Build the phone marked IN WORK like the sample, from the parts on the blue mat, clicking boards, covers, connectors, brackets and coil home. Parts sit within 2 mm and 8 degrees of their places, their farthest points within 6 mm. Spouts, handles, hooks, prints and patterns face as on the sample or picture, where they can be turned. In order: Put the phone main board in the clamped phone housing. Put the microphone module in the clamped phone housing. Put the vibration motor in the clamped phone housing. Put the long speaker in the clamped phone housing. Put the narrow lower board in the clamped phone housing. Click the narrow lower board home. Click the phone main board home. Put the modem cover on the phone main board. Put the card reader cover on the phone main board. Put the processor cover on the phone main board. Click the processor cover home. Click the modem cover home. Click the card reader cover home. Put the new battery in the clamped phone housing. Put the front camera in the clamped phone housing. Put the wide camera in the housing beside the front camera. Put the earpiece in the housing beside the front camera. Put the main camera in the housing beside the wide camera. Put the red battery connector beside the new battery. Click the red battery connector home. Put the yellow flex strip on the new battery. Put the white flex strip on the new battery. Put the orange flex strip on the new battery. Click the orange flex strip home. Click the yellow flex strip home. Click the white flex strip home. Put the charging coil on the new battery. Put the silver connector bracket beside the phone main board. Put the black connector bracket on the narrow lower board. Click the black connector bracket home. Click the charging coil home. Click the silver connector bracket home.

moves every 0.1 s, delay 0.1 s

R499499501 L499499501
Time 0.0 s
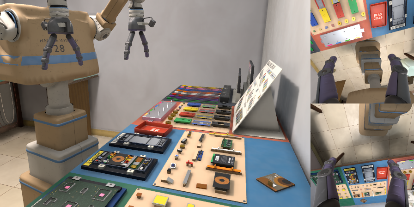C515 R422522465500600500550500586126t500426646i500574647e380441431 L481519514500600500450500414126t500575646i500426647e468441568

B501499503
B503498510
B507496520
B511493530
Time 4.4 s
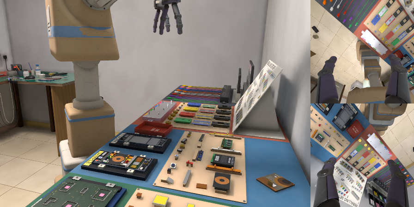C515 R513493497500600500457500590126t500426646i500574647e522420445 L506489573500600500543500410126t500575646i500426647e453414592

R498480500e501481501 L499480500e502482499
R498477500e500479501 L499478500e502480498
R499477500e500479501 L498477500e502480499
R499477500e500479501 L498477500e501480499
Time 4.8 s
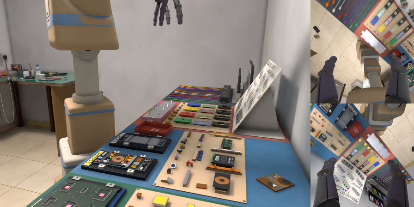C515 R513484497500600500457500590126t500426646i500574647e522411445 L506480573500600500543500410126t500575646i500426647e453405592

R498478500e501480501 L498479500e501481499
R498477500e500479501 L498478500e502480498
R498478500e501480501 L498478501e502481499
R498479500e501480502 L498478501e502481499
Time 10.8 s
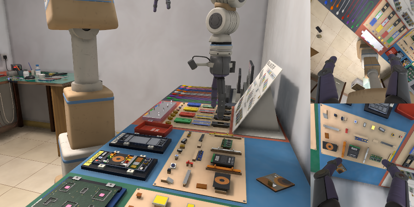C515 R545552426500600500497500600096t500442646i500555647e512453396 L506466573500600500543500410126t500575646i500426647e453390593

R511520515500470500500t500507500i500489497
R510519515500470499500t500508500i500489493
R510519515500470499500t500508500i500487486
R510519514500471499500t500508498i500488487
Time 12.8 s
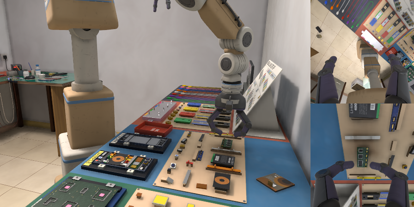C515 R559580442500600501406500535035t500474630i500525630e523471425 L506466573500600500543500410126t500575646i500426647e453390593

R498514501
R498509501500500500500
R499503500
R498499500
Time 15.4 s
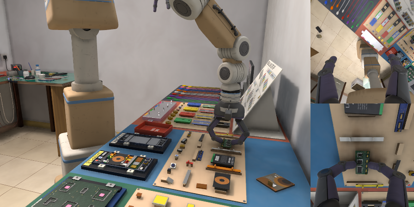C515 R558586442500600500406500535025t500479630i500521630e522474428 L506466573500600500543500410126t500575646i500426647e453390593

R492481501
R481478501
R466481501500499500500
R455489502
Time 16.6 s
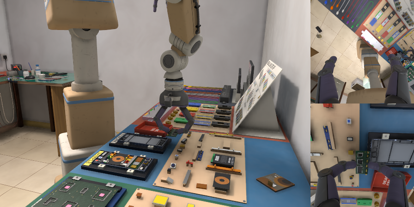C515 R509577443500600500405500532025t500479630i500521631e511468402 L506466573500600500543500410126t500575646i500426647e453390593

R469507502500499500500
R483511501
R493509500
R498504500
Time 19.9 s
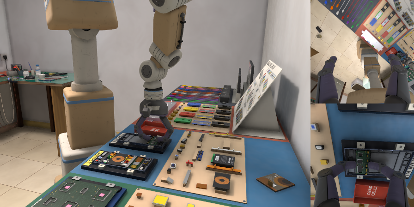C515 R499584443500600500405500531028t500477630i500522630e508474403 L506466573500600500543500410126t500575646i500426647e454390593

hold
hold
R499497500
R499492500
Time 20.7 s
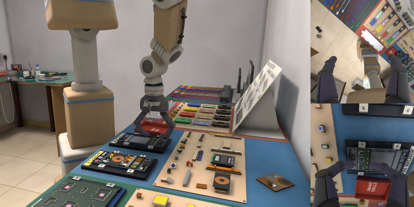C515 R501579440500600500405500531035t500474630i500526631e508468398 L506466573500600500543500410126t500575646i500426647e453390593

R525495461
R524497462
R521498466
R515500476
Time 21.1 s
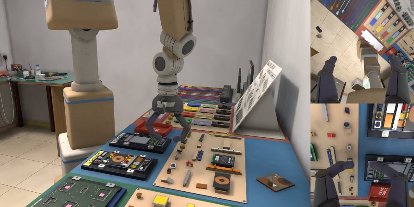C515 R511577424500600500405500530035t500474630i500526631e505460392 L506466573500600500543500410126t500575646i500426647e453390593

R510500484
R505500492
R501499497
hold
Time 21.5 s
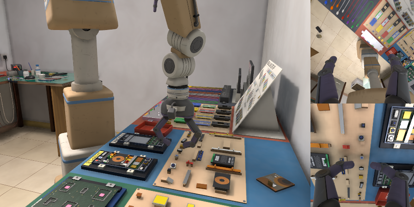C515 R516578418500600500405500530035t500474630i500526631e505459392 L506466573500600500543500410126t500575646i500426647e453390593

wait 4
R498498500
hold
hold
hold
R499503501t500507500i500489500
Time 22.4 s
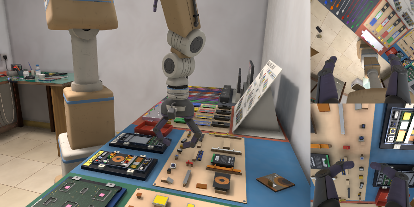C515 R516578418500600500405500530035t500474630i500526631e505459391 L506466573500600500543500410126t500575646i500426647e453390593

R499506501
R498507500i500495500
R498507500500501500500i500496500
R498508500t500501500
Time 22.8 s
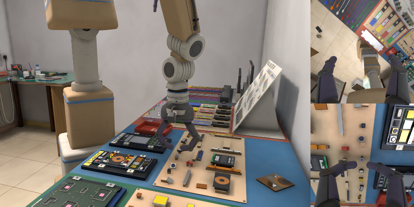C515 R515581418500600500405500531020t500481630i500517631e505461393 L506466573500600500543500410126t500575646i500426647e453390593

R499508500t500502500
R499507501t500503500
R499506501500501500500t500502499i500496498
Rt500502500i500500499
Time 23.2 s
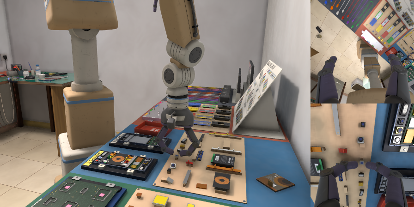C515 R515585418500600500405500532014t500483630i500514631e506464395 L506466573500600500543500410126t500575646i500426647e453390593

Ri500501500
hold
Ri500501501
Rt500505500i500496500
R499499500i500495500
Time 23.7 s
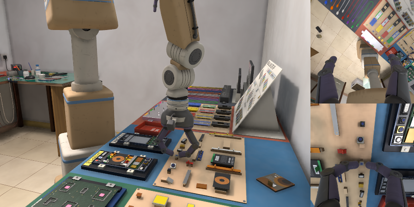C515 R515585418500600500405500532012t500485630i500514631e506465395 L506466573500600500543500410126t500575646i500426647e453390593

Ri500495500
Rt500504500i500495500
Rt500499500i500499500
Rt500501499i500497498
Rt500502498i500495497
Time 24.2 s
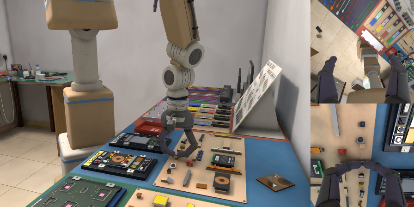C515 R515585418500600500405500532005t500489630i500511631e506465395 L506466573500600500543500410126t500575646i500426647e453390593

Rt500503498i500495497
hold
hold
R499491501
R497483502
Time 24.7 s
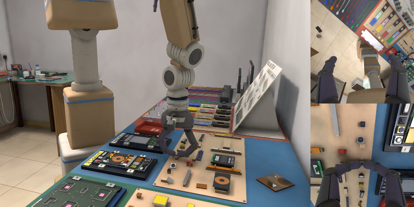C515 R515585418500600500405500532005t500489630i500510630e505464394 L506466573500600500543500410126t500575646i500426647e453390593

R487479510
R476481518
R465488526
R458494532500499500500
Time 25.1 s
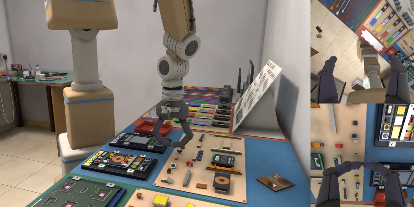C515 R509578423500600500405500532005t500489630i500510630e504461392 L506466573500600500543500410126t500575646i500426647e453390593

R455498534e504517511
R455499534
R456499534
R456499533
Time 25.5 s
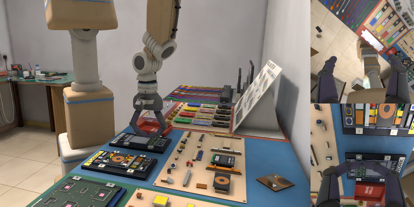C515 R490577437500600500405500531005t500489630i500510630e505470397 L506466573500600500543500410126t500575646i500426647e453390593

R460501530
R466503526
R478508516
R489511508
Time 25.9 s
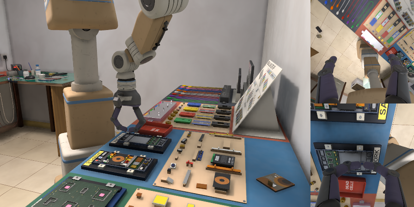C515 R474578449500600500405500531005t500489630i500510630e503481404 L506466573500600500543500410126t500575646i500426647e454390593

R496507503500499500500
hold
R499499500
hold
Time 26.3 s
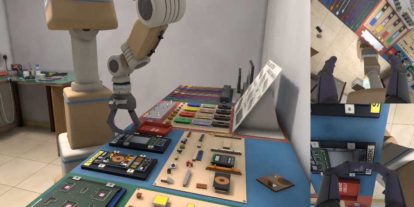C515 R473581450500600500405500531005t500489630i500510630e502483406 L506466573500600500543500410126t500575646i500426647e454390593

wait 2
R499500500
R499501500
R498502500
R498503500
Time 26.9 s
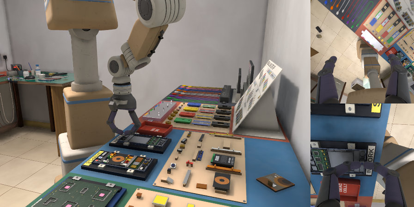C515 R473582450500600500405500531005t500489630i500510630e502483406 L506466573500600500543500410126t500575646i500426647e454390593

R499504500
R499504500
R499502500
hold
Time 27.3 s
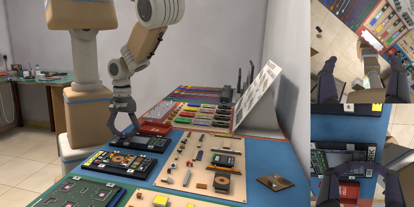C515 R473584450500600500405500531005t500489630i500510630e502484406 L506466573500600500543500410126t500575646i500426647e454390593

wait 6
Rt500502499i500497499
Rt500501500i500499500
Rt500498500i500502500
Rt500496500i500504500
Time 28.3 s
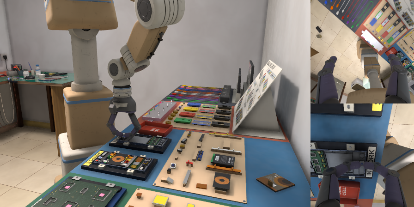C515 R473584450500600500405500531005t500489630i500510630e502484406 L506466573500600500543500410126t500575646i500426647e454390593

Rt500495500i500505500
hold
hold
Ri500502501
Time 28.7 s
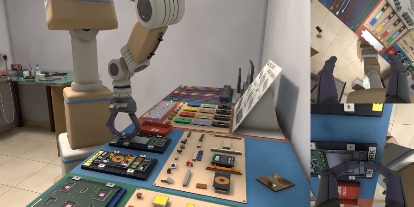C515 R473584450500600500405500531014t500484630i500515630e502484406 L506466573500600500543500410126t500575646i500426647e454390593

R498497501
R499490501
R503485501
R515484505
R528487509
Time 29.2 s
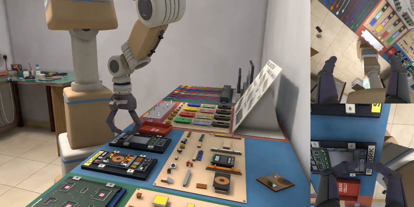C515 R475580450500600500405500531015t500484630i500515630e504481406 L506466573500600500543500410126t500575646i500426647e454390593

R538492512
R544496514
R548498515
R547499514
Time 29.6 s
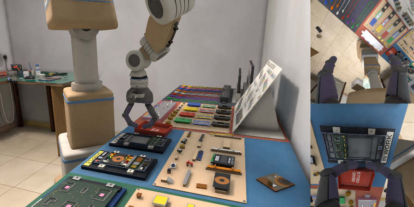C515 R492577456500600500405500531015t500484630i500515630e510479410 L506466573500600500543500410126t500575646i500426647e454390593

R548499514
R547498515e517494519
R547498515e517494521
R547498515
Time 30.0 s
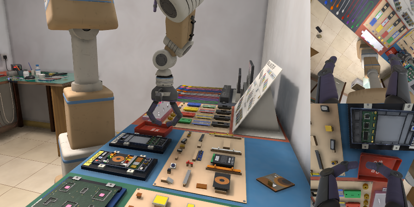C515 R513577462500600500405500531015t500484630i500515630e517476418 L506466573500600500543500410126t500575646i500426647e453390593

R541499513
R533499511
R522500507
R514500505
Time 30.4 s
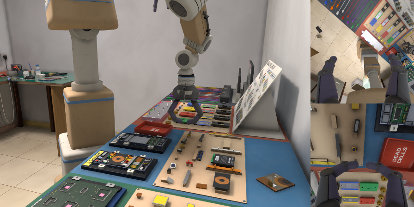C515 R529577468499600500405499531015t500484630i500515630e521475425 L506466573500600500543500410126t500575646i500426647e453390593

R506499502
hold
hold
R499507501
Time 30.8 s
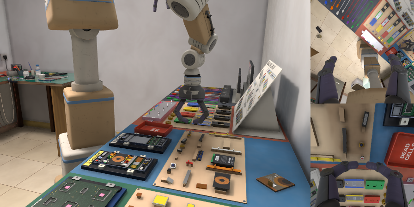C515 R532578468500600500405500531015t500484630i500515630e521475426 L506466573500600500543500410126t500575646i500426647e453390593

R499515501
R498516500
R498513501
R499507501
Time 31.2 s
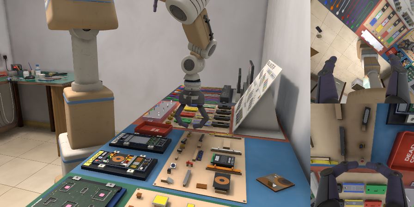C515 R532584469499600500405500531015t500484630i500515630e520479429 L506466573500600500543500410126t500575646i500426647e453390593

hold
R498499500
hold
Rt500506500i500495500
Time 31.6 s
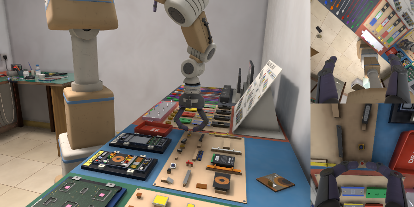C515 R532585469500600500405500531015t500484630i500515630e519479429 L506466573500600500543500410126t500575646i500426647e453390593

R499498500
Ri500495500
Rt500503500i500495500
Rt500498500i500498500
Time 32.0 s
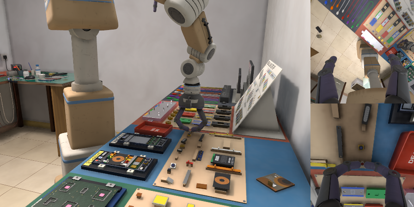C515 R532585469500600500405500531005t500489630i500511631e519479429 L506466573500600500543500410126t500575646i500426647e453390593

Rt500500499i500497498
Rt500502498i500496497
hold
Rt500503499i500495498
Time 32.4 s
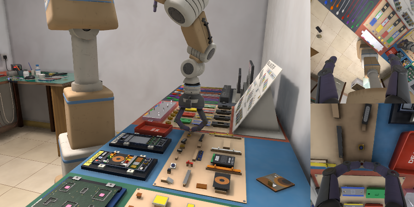C515 R532585469500600500405500531004t500488630i500509630e519479429 L506466573500600500543500410126t500575646i500426647e453390593

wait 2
R499491500
R496483499
R484480495
R471482490
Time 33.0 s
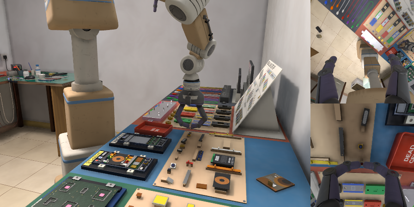C515 R530580468500600500405500531004t500488630i500509631e520477425 L506466573500600500543500410126t500575646i500426647e453390593

R458487485
R450494483
R448498482
R448499482e487501481
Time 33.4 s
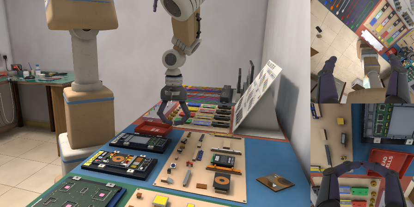C515 R510577460500600500405500531004t500488630i500509631e515477414 L506466573500600500543500410126t500575646i500426647e453390593

R448499482
R448499483
R446499482
R449499482
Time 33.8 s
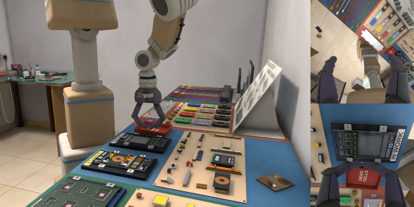C515 R488577452500600500405500531004t500488630i500509631e508478406 L506466573500600500543500410126t500575646i500426647e453390593

R453501484
R460504486
R474508491
R488510496
